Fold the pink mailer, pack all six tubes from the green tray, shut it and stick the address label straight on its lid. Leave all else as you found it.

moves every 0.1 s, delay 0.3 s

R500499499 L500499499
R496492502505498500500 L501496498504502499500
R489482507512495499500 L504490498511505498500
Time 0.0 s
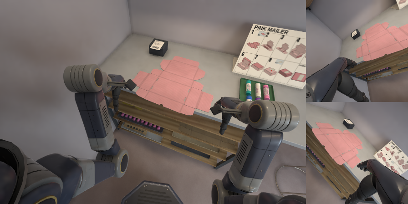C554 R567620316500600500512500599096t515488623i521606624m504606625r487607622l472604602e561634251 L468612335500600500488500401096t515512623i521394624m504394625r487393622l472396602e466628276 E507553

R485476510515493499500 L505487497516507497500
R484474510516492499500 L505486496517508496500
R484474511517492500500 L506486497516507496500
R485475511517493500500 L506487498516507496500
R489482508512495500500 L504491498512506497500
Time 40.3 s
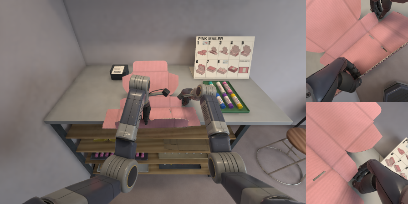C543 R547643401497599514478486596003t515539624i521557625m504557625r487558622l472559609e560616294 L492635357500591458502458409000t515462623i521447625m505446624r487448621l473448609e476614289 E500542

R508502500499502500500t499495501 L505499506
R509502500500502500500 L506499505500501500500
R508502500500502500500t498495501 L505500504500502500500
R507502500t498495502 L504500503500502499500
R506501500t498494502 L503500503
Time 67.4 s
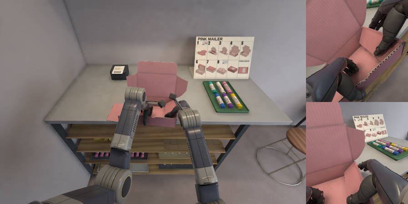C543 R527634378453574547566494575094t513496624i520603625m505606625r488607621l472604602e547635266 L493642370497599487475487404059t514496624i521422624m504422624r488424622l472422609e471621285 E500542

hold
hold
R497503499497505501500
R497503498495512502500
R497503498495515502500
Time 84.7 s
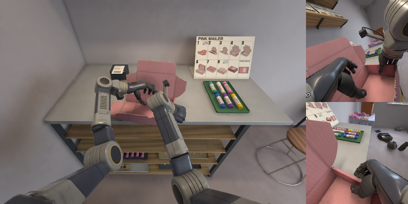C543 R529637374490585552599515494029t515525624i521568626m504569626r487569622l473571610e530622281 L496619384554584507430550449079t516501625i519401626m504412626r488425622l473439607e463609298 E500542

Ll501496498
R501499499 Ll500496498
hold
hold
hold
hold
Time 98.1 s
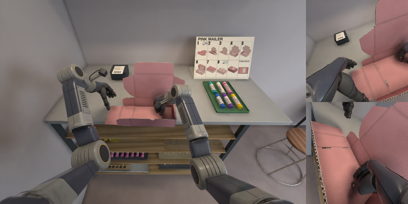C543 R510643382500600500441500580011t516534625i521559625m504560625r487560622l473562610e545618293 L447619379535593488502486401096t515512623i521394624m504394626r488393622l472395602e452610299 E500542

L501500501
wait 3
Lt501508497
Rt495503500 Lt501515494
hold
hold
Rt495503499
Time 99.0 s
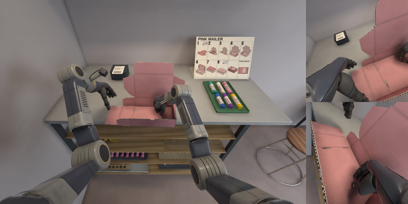C543 R510643382500600500441499580012t516533624i521559625m504560625r487560622l473562610e545618292 L447619379535593488502486401096t515513623i521394624m504394626r488393622l472395602e453610299 E500542

hold
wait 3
L509504517496503500500
L517508532493505500500
L519514527493504501500
Rt495503499 L517520514496501501500
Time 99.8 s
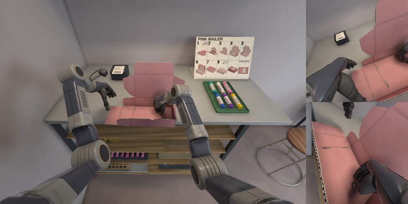C543 R510643382500600500441500580011t515534625i521560626m504560625r487560622l473562610e545618293 L447619379535593488502486401096t516525618i521394624m504394626r488393622l472395602e453610299 E500542

L516524507497500500500
L514523503497500500500
L511514493
L508505482
Rt495503498 L506500477499500500500
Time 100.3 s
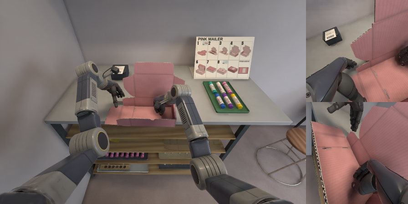C543 R510643382500600500441500580011t515534625i521560626m504560625r487560622l473562610e545618292 L456628389534591476497475403096t516525618i521394624m504394626r488393622l472395602e452600305 E500542

L506500477
L507500478499500500500
L509500478500500500500i500502501
L510501479503500500500i500504501
Rt503500500i500501500 L510503482506500500500i500505502
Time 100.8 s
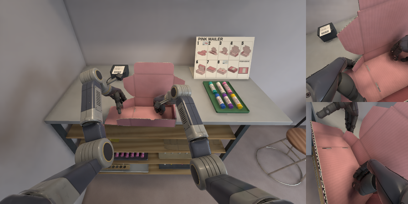C543 R510643382500600501440499580009t512536623i521558625m504559625r487560622l473562610e545618292 L460631381534591474497474404096t516526617i521393624m504394626r488393622l472395602e456609300 E500542

Rt504504500i500498500m500499500 L507505488510501499500i501504502
Rt505506499i499497499m500498499 L503507494514501499500i501505502
Rt504507498i499496499 L500509497516500499500
Rt502505499i499497499 L500508497515500499500i501500500
Rt501500500i500500501 L501505497509500500500i501494498
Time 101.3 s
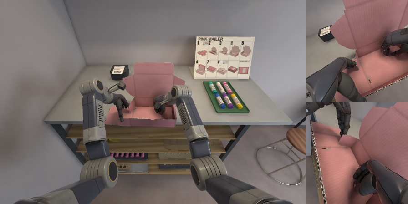C543 R510643382499600501440498580007t512537623i521558625m504559625r487560622l473562610e545618292 L465633371534593484497484401096t516526617i521396625m504394626r488393622l472395602e460620289 E500542

Rt500492503i500505502m500503501 Li500489496
Ri500506502 L501500500i500489496
Ri500507502 Li499492497
Rt499493502i501507502 Li499499500
Rt499492502i501508502 Li499506503
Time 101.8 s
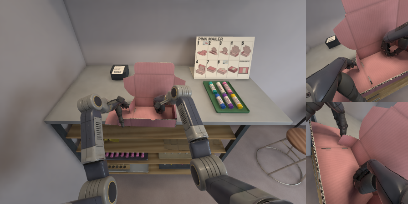C543 R510643382499600501440498580001t516541622i521555624m504557624r487560622l473562610e545618292 L465636371534594503497504400096t516526617i522394624m504394626r488393622l472395602e460628278 E500542

Rt499491502m499500501 Li500509504
Rt499489502i500509502 L501499501499500498500t499478507i501513503m500508499r500509500l501506503
Rt498489503 L502499505499500495500t499475507i501514502m500512500r500512500l501509505
Rt498489503i500508502m500501501 L502499507499500494500i501513501m500511500r500511500
L501499508498501493500t500496502i501512500m500512500r500511500l500506503
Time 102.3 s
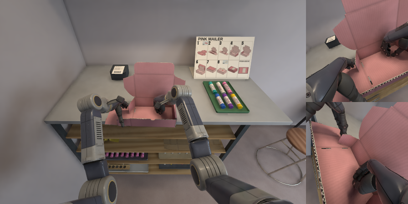C543 R510643382499600501440498580004t516539623i521557624m504559625r487560622l473562610e545618292 L465636371534594503497504400096t516526617i520392623m504394626r488393622l472395602e460628278 E500542

Rt498489503i500506502 L501499508498501493500i500512500m500512500r500511500l500509503
L502498508499500493500i500512500m500512500r500511500l500510503
Rt498488502 L505499508499500492500t500497501i501500500m500499500r500506500
Ri500504501 L509499507499500492500t501479503i500505500m500500499
Rt498488502 L511499506500500492500t502461501i500512499m500504499
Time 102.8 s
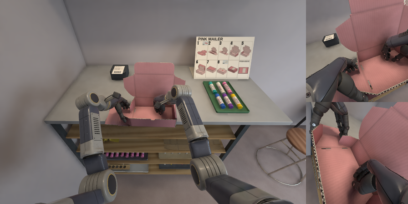C543 R510643382499600501441498580009t516536624i521561626m504559625r487560622l473562610e545618292 L466635374545589499497501400081t515508624i521412625m504412625r488411622l472407608e459625283 E500542

Ri501503501 L513500506500500492500t503449497i500521497m500510498
Rt498489502 L515501505500500492500t504458491i500520496m500512498r500504500l500504500
L516501502500500493500t504466484i500517496m500514498r500505500l500506500
Ri500503501 L516500500500500494500t502489492i500505499m500508499e509500499
Ri500502501 L517500499499500494500t500508502i500496502m500502501e509500498
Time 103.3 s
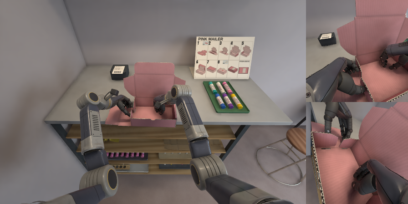C543 R510643382499600501441498580011t515535624i521561626m504560626r487560622l473562610e546618292 L470635378558581498497500400037t515475626i520428624m504420624r488416622l472414610e460623285 E500542

Ri500502500 L517500499499500494500t499520507i500491503m500495502
L516501499500499495500t499525508i500488503m500493502
Ri500502500 L513500499500500496500t499523505i500489502m500494501
Rt497489501i500501500 L507500499500500498500
Ri500499500 Lt499509501
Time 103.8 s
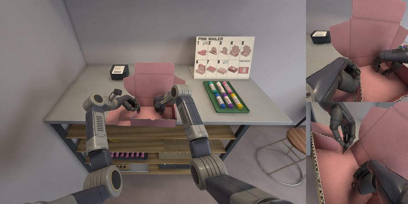C543 R510643382499600501441498580012t515534625i521561626m504560626r487560622l473562610e545618292 L479634379568573498497500400009t517457619i520436623m504430624r488421622l472420610e463623284 E500542

Li500498500
Ri500499500 Lt500503500
Rt498492502i500499500 L494498499500498500500t500503500i500498500m500499500
L482495498500495500500t500503500
Ri500498500 L473493497500494500500i500498500
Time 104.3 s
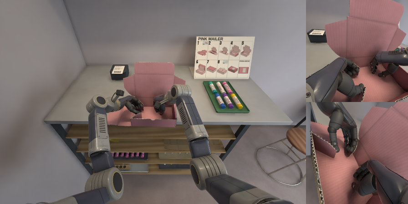C543 R510643382499600501441499580013t515532624i521561626m504560626r487560622l473562610e545618292 L483635379571571498497500400038t515478624i520426625m504424625r488421622l472420610e464624283 E500542

Rt498493502 L470492497500493500500t500502501
Ri500497499 L471493495500492500500
L471494492499491499500t500502500
Rt498493501 L474495485498490496500t500501500
Ri500501500 L477496475497489493500t500502500i501499500m500499501
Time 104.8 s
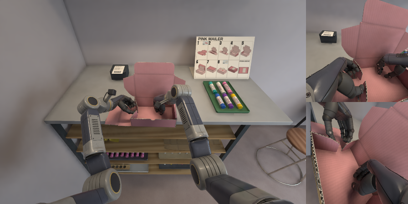C543 R510643382499600501441499580013t515532625i521561626m504560626r487560622l473562610e545618292 L472632378571571505506500400043t515481624i520424625m504423625r488421622l472420610e462625282 E500542

L481499467496488491500
L484500464496487489500
Rm500500499 L486500464496487489500
L486500464496488489500
L485500464496488489500
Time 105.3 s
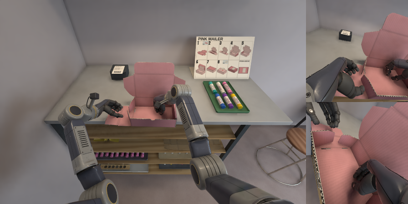C543 R510643382500600501441499580011t515534624i521559625m504560626r487560622l473562610e545618292 L458629368575564517526494404046t515484624i521423625m504422625r488421622l472420610e460631273 E500542

L486501464496488489500
L490501472497491492500
L496500487
hold
L501500501
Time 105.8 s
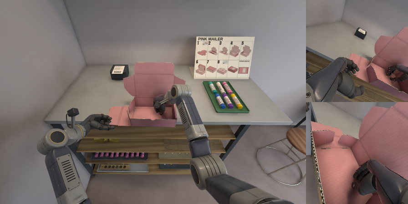C543 R510643382500600501441499580011t515534624i521560625m504560625r487560622l473562610e545618292 L450629348581549533547480414047t515484624i521423625m504422626r488421622l472420610e458639252 E500542

Rt499493501 L501500500500500500500
hold
hold
Rt499494502
Lt509509500i500492500m500491500r500491500l501496500
